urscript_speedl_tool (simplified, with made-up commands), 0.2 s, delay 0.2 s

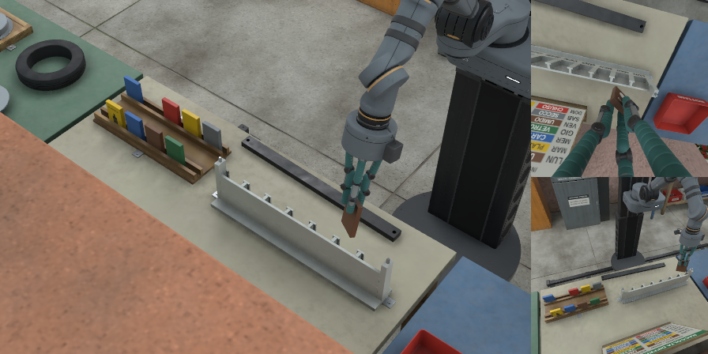R 159 1216 1076, -15 97 -18, 95 19 24, 19. Base. Camera 2254, -1 73 69, 100 2 0

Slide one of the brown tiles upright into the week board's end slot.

speedl(in_tool([-0.112, 0.017, 0.091, -0.46, 0.13, -1.08]), a=5)
rq_move(228)
set_base([0.000, 0.000, 0.00])
